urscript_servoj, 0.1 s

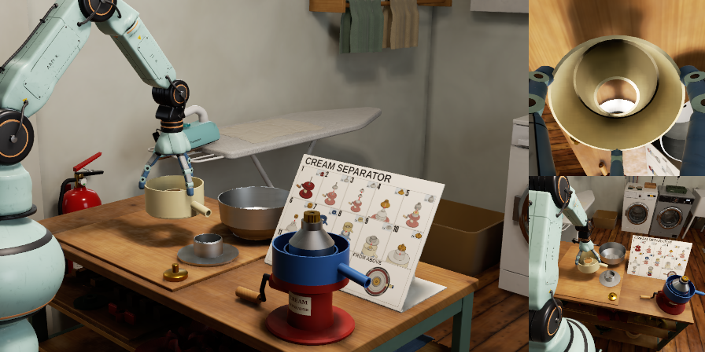R joints -5 32 104 0 38 44, 496 44 170, 1 1 -100, 78 -63 1, 142, tips 0 -86 144, 75 43 144, -73 42 144. Torso joints 312. Base. Camera -715 -1511 721, 68 68 -26, 71 -71 0
servoj([-0.0836, 0.5635, 1.8076, 0.0004, 0.6682, 0.7665])
rq_move(0)
set_thumb([0.000, -0.086, 0.144])
set_index([0.075, 0.043, 0.144])
set_middle([-0.073, 0.042, 0.144])
set_torso([0.312])
set_base([0.000, 0.000, 0.0000])

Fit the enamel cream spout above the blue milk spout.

servoj([0.0153, 0.5085, 1.8407, 0.0044, 0.6943, 0.6670])
rq_move(4)
set_thumb([0.000, -0.067, 0.150])
set_index([0.045, 0.027, 0.151])
set_middle([-0.045, 0.026, 0.152])
